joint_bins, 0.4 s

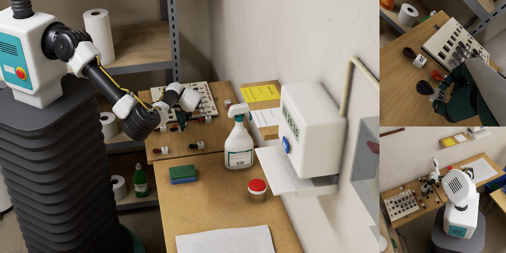R joints -22 57 111 77 -48 -42, 336 -357 879, 3 4 -100, 67 74 5, 6, tips 15 32 124, 16 64 125, 7 43 71, -10 40 63, -21 39 57. Torso joints 454. Base. Camera -1058 -1338 2092, 67 46 -58, 53 -85 -5

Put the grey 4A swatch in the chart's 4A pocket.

189 58 108 71 65 134 0 128 128 128 128 128 128 128 128 126 128 128 126 128 129 126 128 128 128 128
